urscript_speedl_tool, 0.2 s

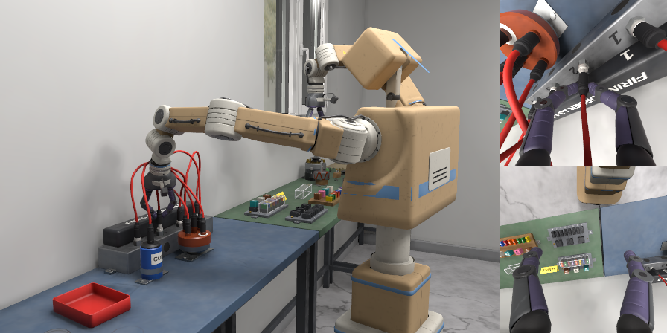R 239 124 1635, 0 100 0, -63 0 -78, 126, tips 0 -74 146, 0 74 147. L -274 336 1290, -12 93 34, -92 2 -38, 10, tips 0 13 145, 0 -13 146. Base. Camera 465, 0 15 99, 100 0 0

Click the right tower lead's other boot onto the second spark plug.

speedl(in_tool([0.000, 0.000, 0.000, 0.00, 0.00, 0.00]), a=5) # right
rq_move(0) # right
set_thumb([0.000, 0.000, 0.000]) # right
set_index([0.000, 0.000, 0.000]) # right
speedl(in_tool([0.014, -0.004, 0.039, 0.00, 0.00, 0.00]), a=5) # left
rq_move(255) # left
set_thumb([0.000, 0.000, 0.000]) # left
set_index([0.000, 0.000, 0.000]) # left
set_base([0.000, 0.000, 0.00])
